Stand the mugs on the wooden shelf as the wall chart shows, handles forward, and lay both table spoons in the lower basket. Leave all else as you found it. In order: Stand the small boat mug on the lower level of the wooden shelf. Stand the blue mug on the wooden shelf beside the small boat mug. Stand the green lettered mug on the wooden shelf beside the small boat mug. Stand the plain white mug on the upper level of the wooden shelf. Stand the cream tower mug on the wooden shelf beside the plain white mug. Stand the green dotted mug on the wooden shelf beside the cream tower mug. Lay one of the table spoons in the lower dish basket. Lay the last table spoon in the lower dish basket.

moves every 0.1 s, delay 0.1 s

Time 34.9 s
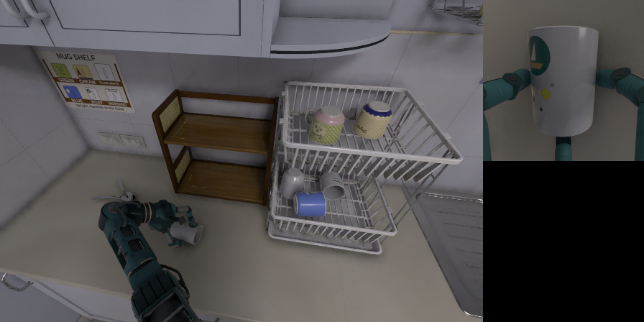C542 R443675358534593516428537441068t500454652i540523652m470517651e455630290 E499541

Rt500491500i508505501m486508501
Rt500493500i506503501
Rt500498501i502501501
Ri499500500
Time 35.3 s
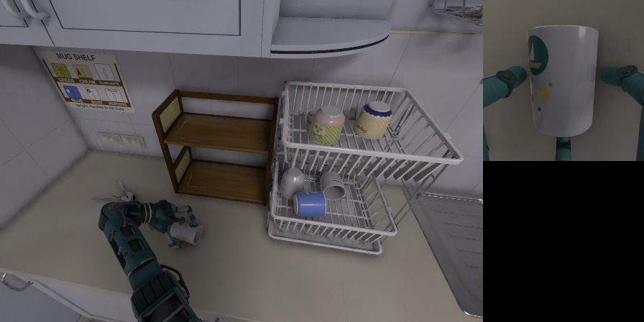C542 R443675358534593516428537441087t500446652i546527653m458524652e455630290 E499541

Rt500502500m498501500
Rt500501500
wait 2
R496490498t500494500i505503500m495503500
R493480496t500489500i509505500m491505500
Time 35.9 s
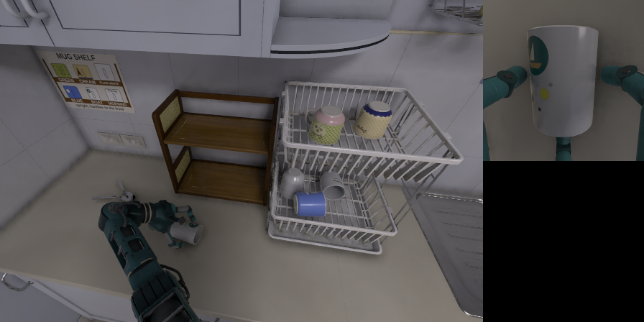C542 R443675358534593516428537441088t500447653i546526653m455526652e455630290 E499541

R490475497501500502500t500491500m492505500
R492478498503502505500
R494483502505505510500
R495489505507508515500
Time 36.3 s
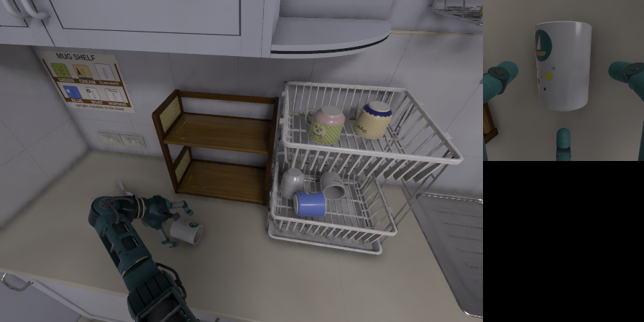C542 R440667357531593517426535443108t500437653i554531653m446531652e453629289 E499541

R496491508510511522500
R495490509513514527500
R495489510514516530500
R494488511513518532500
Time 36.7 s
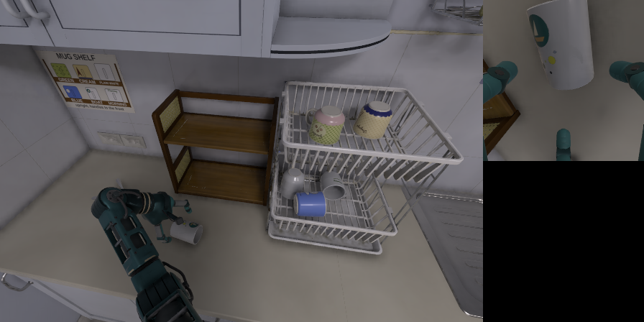C542 R437663360507596528411519459109t500437653i554531653m446531652e457632289 E499541

R494488511512519533500
R494489511510520533500
R495489511508521534500
R496489510506522535500
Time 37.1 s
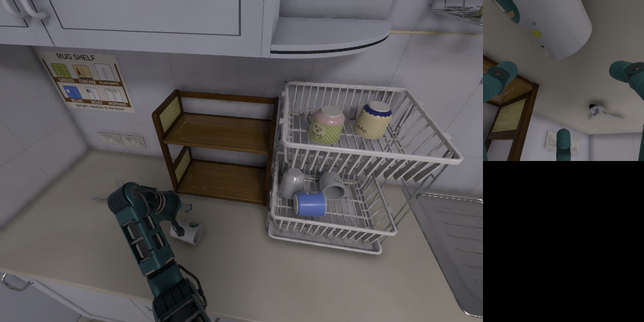C542 R433657365475585547403480484109t500437653i554531653m446531652e464636288 E499541

R496489508503523537500
R496488507500524538500
R499488506496525538500
R501489504491525539500
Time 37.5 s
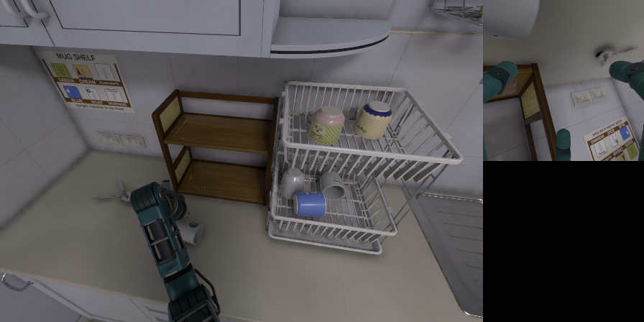C542 R431652369455563563425435511109t500437653i554531653m446531652e471640287 E499541

R505492500487524539500
R510494497483523538500
R517498493479522536500
R522501491476522536500
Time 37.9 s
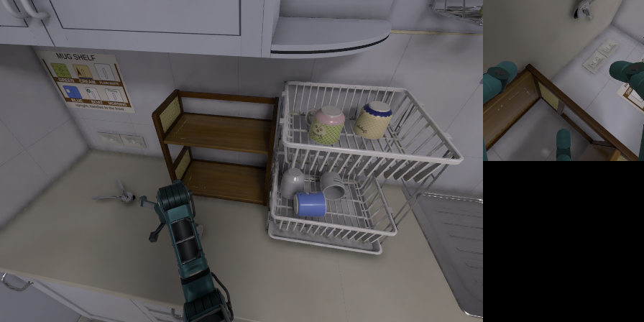C542 R432648370449548571470413538109t500437653i554531653m446531652e479643285 E499541

R527505488472523535500
R530507487470523535500
R532509486469522533500
R532510485469522532500
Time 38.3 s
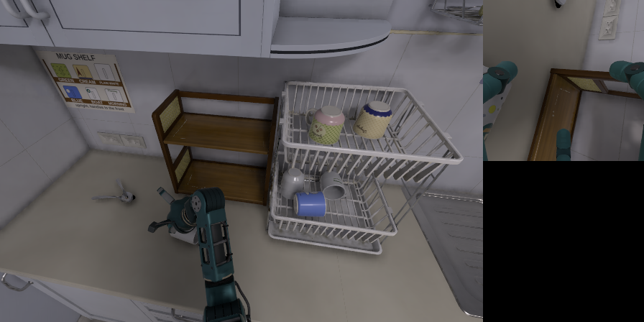C542 R443650366449548571536437569109t500437653i554531653m446531652e489646282 E499541

R530510485468523532500
R527511485467523532500
R523512486467522532500
R519513486468521532500
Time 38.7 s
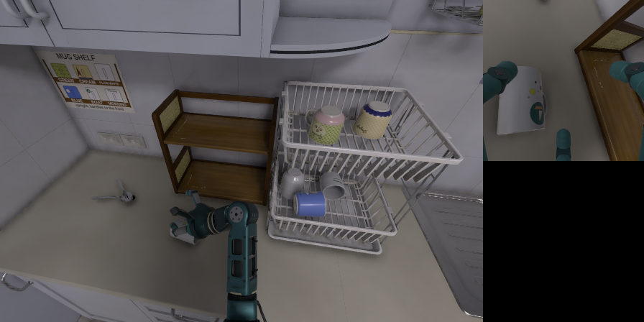C542 R454653360447554565572488568109t500437653i554531653m446531652e497650274 E499541

R514514487468520532500
R510514489469520532500
R506513491470519530500
R503513493472517528500
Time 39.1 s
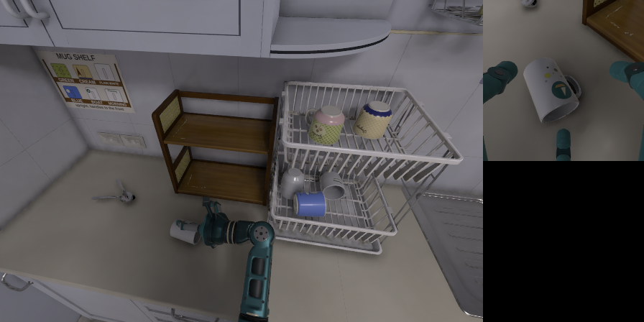C542 R461659354440557556579549536109t500437653i554531653m446531652e499653264 E499541

R501511495476514525500
R499510497479512521500
R499508500483510517500
R498507500487507514500
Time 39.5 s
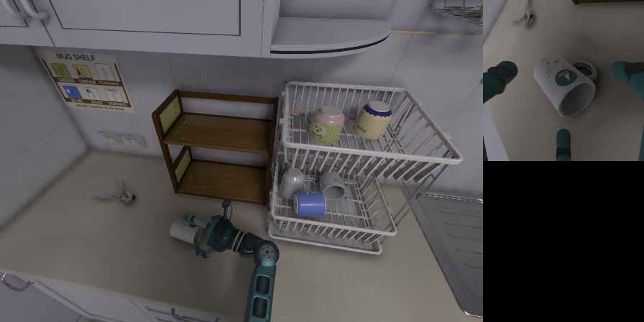C542 R462663352430552550557582494109t500437653i554531653m446531652e498654257 E499541

R498504500493504508500
R499501500
hold
hold
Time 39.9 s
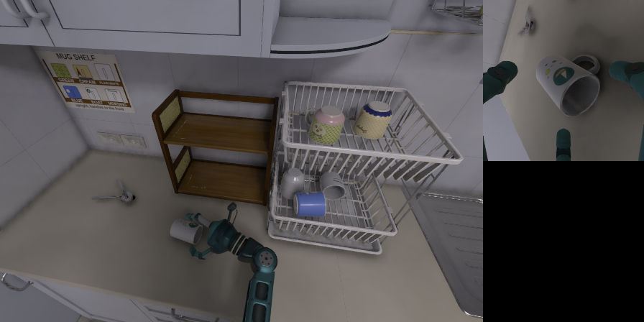C542 R462666352427548548541588476109t500437653i554531653m446531652e498655255 E499541

R493506506
R486511511500501501500
R481514513
R481513513
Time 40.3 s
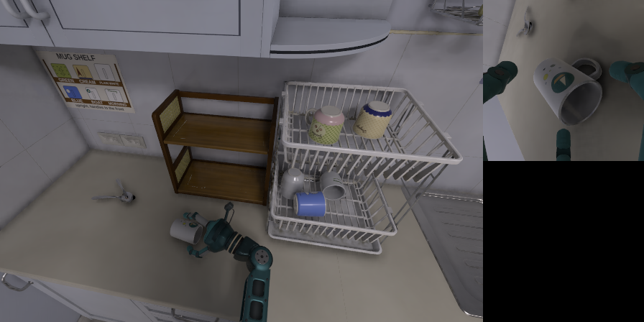C542 R458669355427547549541588476109t500437653i554531653m446531652e497654256 E499541

R484510511
R488508508
R494504504
R497501501
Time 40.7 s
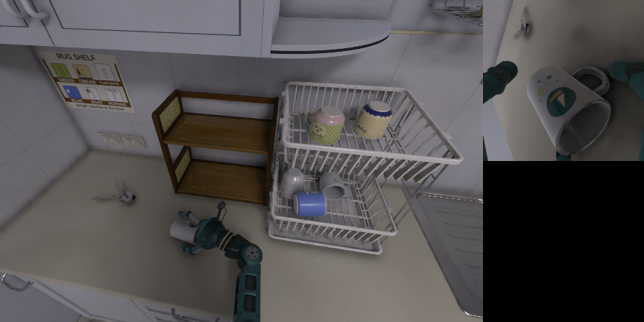C542 R453672358427547549541588476109t500437653i554531653m446531652e497654260 E499541

hold
hold
Rt500506500i498499500m503499500
Rt500508500i496498500m504497500
hold
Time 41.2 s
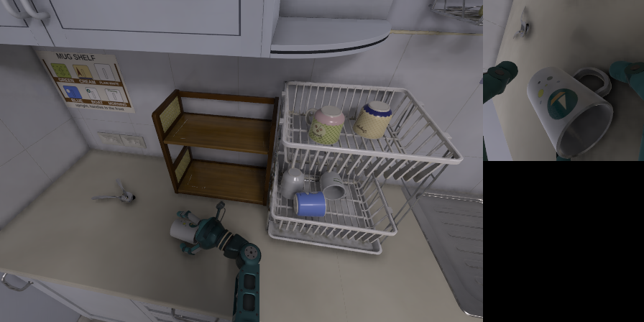C542 R452673359427547549541588476107t500439653i554531653m446531652e497654260 E499541

Rt500501500i496498500m505497500
Ri496498500m505497500
Rt500500499i496498500
Rt500502500i496498500m504497500
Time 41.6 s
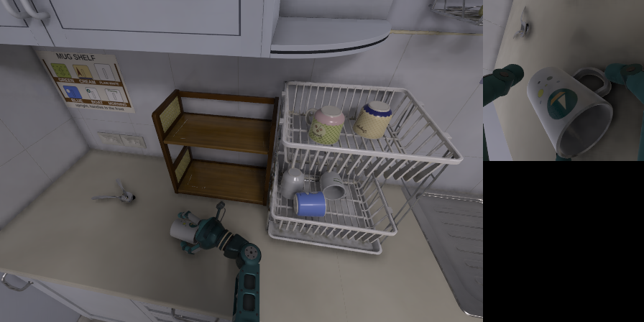C542 R452673359427547549541588476097t500444653i550529653m451528652e497654260 E499541

Rt500503500i496498500m500500501
Rt500505500i496498500m499500500
Rt500505500i496498500
Rt500505500i496498500
Rt500505500i496498500
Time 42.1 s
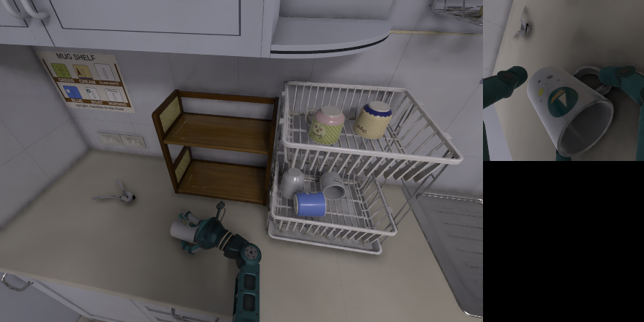C542 R452673359427547549541588476088t500449652i544525653m453527653e497654260 E499541

Rt500505500i496497500
Rt500505500i496497500
Rt500505500i496497500
Rt500505500i496497500
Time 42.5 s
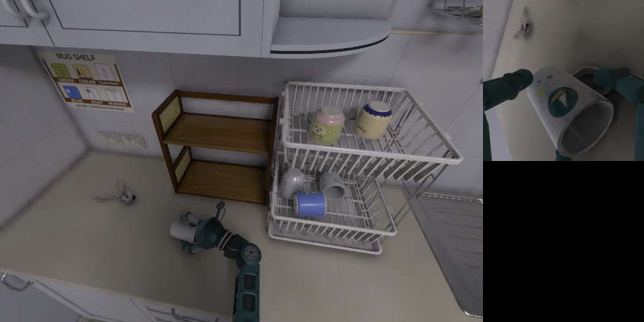C542 R452673359427547549541588476080t500455652i539523653m452528652e497654260 E499541

Rt500505500i495497500
Rt500505500i495497500
Rt500505500i495497500
Rt500505500i495497500
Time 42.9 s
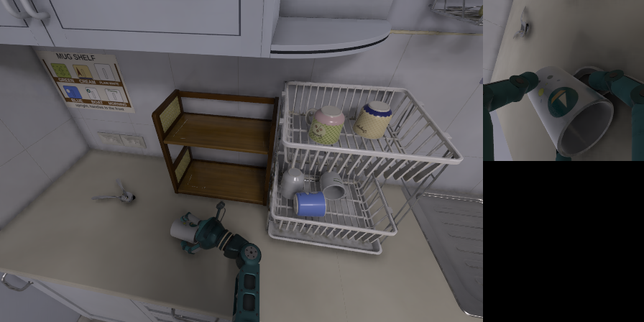C542 R452673359427547549541588476072t500461652i534519653m452528652e497654260 E499541

Rt500505500i499499500
Rt500505500
Rt500505500
Rt500505500
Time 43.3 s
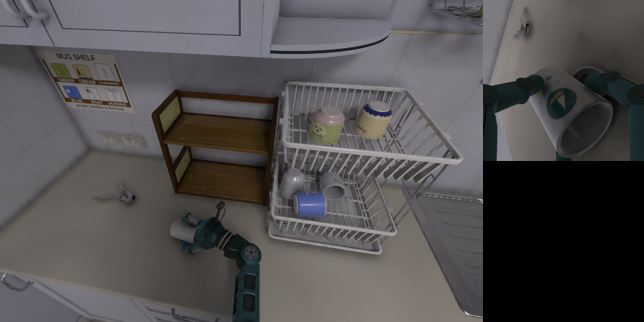C542 R452673359427547549541588476066t500468652i531518653m452528652e497654260 E499541

Rt500501500i498499499m502499500
Rt500511496i483490494m517490498
Rt500522490i470483486m532482493
Rt500529485i463479478m541477486
